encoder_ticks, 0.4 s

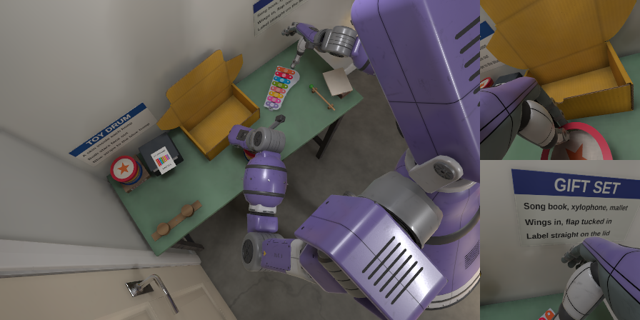R joints 37 39 -26 105 13 -60 80, 563 -231 173, 35 36 -87, 82 -57 9, 96, tips 15 -15 121, 21 109 122, 4 109 124, -12 110 120. L joints 39 22 -48 105 -3 -82 73, 466 78 78, 4 -11 -99, -94 -34 0, 3, tips 15 -38 125, 20 -56 126, 4 -56 125, -12 -49 121. Torso joints 481. Base. Camera 141 299 1065, 28 -15 -95, -69 -72 -8
2468,2496,1750,3247,2199,1364,2953,96,15,-15,121,21,109,122,4,109,124,-12,110,120,2488,2304,1499,3240,2009,1118,2875,3,15,-38,125,20,-56,126,4,-56,125,-12,-49,121,481,0,0,2048

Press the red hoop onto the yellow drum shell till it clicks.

2468,2496,1750,3248,2198,1364,2953,96,15,-16,121,21,109,122,4,110,124,-12,110,120,2501,2279,1473,3205,1970,1091,2866,0,17,-59,117,20,-41,120,4,-51,123,-12,-48,121,481,0,0,2048
